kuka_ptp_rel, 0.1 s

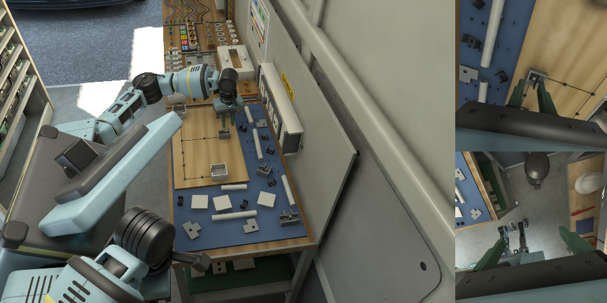R joints 28 130 49 113 -36 103 -130, 330 -278 340, 0 0 -100, 0 -100 0, 110. L joints 131 62 -89 77 92 -99 -67, 565 478 92, 0 0 -100, -99 -13 0, 27. Torso joints 295. Base. Camera 417 -559 1009, 10 69 -72, 99 -13 1

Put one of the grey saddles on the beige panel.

L: PTP_REL {A1 -0.15, A2 -1.35, A3 0.11, A4 -2.84, A5 -0.51, A6 0.03, A7 2.45}
